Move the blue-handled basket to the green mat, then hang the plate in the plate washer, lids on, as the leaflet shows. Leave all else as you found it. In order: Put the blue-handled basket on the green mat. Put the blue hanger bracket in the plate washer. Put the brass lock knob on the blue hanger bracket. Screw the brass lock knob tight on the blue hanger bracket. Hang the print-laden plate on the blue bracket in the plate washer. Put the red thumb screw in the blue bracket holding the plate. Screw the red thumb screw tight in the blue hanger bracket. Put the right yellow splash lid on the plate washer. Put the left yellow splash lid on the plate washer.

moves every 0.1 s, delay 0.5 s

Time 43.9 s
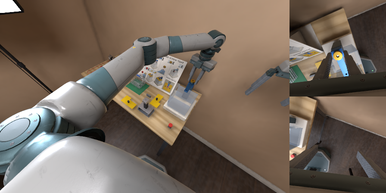C551 R645593320500600500588500453128e656557241 L584615374500600500569500427039e501552355 E528551

L498500499500432500500e502503498
L499499500501432500500
L499498500501432500500
L498498499500432500500e503502498
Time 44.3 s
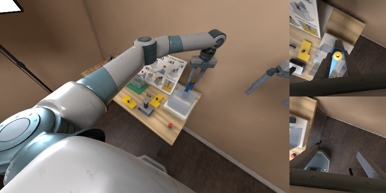C551 R645592320500600500588500453128e656557241 L584615374500600500600500491039e501552355 E528551

L498499499500445499500
L498499499500467499500
hold
hold
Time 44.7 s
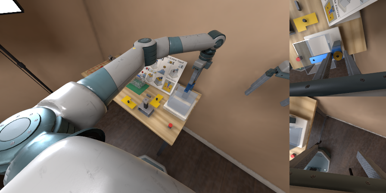C551 R645593320500600500588500453128e656558241 L584616374499600500565500576039e501553355 E528551

L499499500500500500461
hold
hold
hold
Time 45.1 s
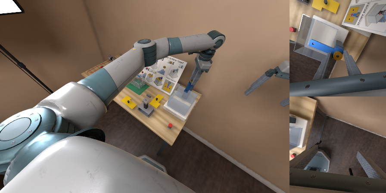C551 R645594320500600500588500453128e656558241 L584616374500600500513500599039e501554355 E528551

L498499499500512500500
L498499499500535500500
L498499499500555500500
L498499499500565500500e504498498
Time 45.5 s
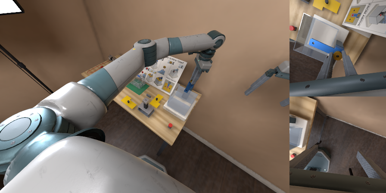C551 R645594320500600500588500453128e656558241 L584616374500600500511500599027e501554355 E528551

L498499499500567500500
L498499499500567500500
Re499501503 L498499499500568500500e503498498
L498499499500568500500
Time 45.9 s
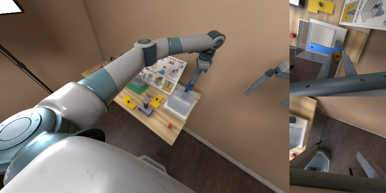C551 R645594320500600500588500453128e656558241 L584616374500600500535500594027e501554355 E528551

L498499499500568500500
L498499499500568500500
L498499499500568500500e504499498
L498499499500568500500
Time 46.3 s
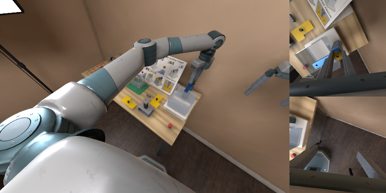C551 R645594320500600500588500453128e656558241 L584616374500600500592500539027e501554355 E528551

L498499499500567500500
Re499501503 L498499499500567500500e503498498
L498499499500568500500
L498499499500568500500
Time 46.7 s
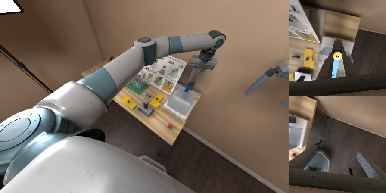C551 R645593320500600500588500453128e655557241 L584615374500600500594500467027e501553355 E528551

L498499499500568500500
Re499500503 L498499499500568500500e504499498
L498499499500568500500
L498499499500568500500
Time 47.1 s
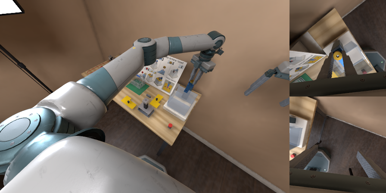C551 R645594320500600500588500453128e656557241 L584616374500600500529500404027e500552355 E528551

L498499499500568500500
L498499500500568500500e504499498
L498499500500568500500
L498499500500567500500
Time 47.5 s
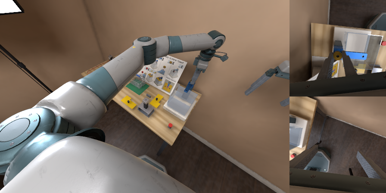C551 R645593320500600500588500453128e656557241 L584616374500600500449500414027e500552355 E528551

L498499500500567500500
L498499500500568500500e504499498
L498499500500568500500
L498499500500568500500
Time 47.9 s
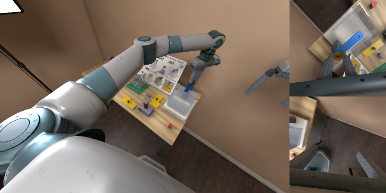C551 R645593320500600500588500453128e656557241 L584616374500600500402500481027e500552355 E528551

L498499499500555500500
L498499499500533500500
hold
hold
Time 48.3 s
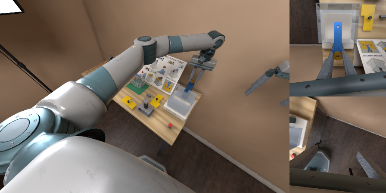C551 R645594320500600500588500453128e656557241 L584616374500600500414500551027e500551355 E528551

hold
hold
L498499499500500500514
L498499499500500500512
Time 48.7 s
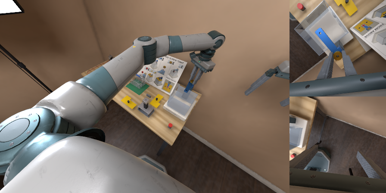C551 R645594320500600500588500453128e656557241 L584616374500600500467500594027e500551355 E528551

hold
hold
L499499500500488500500
L499499500500466500500e504499498
L499499499500446500500
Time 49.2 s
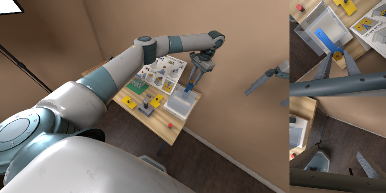C551 R645594320500600500588500453128e656557241 L584616374500600500468500595039e500551355 E528551

L498498499501435500500
L498498499500432500500e503500499
L498499499500432500500
L498499500500432500500
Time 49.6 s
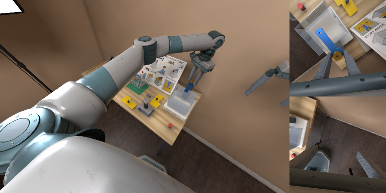C551 R645594320500600500588500453128e656557241 L584616374500600500460500592039e501552355 E528551

L499499499500432500500
L499499499500432500500e504501498
L498499499500433500500
L498499499501433500500
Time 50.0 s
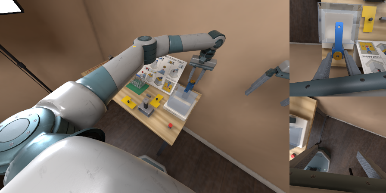C551 R645593320500600500588500453128e656557241 L584616374500600500407500538039e500551355 E528551

L498499499500432500500
L498499499500432500500e505502498
L498499500500432500500
L499499500500432500500
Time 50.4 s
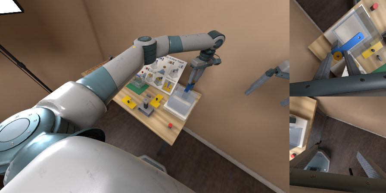C551 R645593320500600500588500453128e656557241 L584616374500600500410500456039e500552355 E528551

Re499501502 L499499499500432500500e504501498
L499499499500432500500
L498499499500433500500
L498498499500433500500
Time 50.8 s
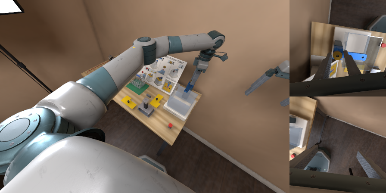C551 R645593320500600500588500453128e656557241 L584616374500600500472500404039e500552355 E528551

L498499499500432500500e503501498
L498499499500432500500
L498499499500432500500
L499498499500432499500
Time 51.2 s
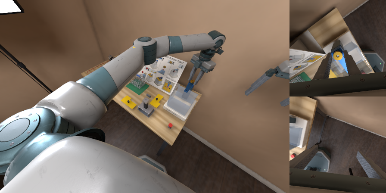C551 R645593320500600500588500453128e656557241 L584616374500600500543500410039e501552355 E528551

L498499499500432499500e503503499
Re498503504 L498499500500432500500
L498499500500433500500
L498500499500433500500e504503498
